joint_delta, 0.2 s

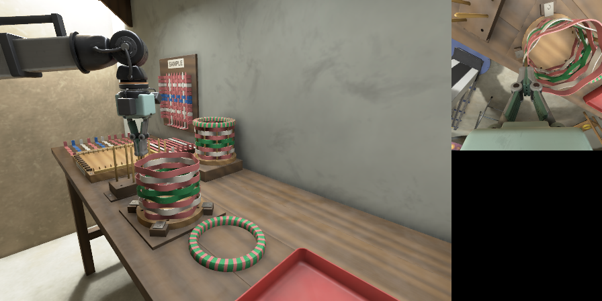R joints 33 95 88 88 0 -95 -69, 580 -344 168, 1 -1 -100, 59 -81 1, 0. Torso joints 650. Base. Camera 364 -893 327, 65 71 -28, 74 -67 0

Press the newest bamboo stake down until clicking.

R500507501501500490503500 T499 B500500500
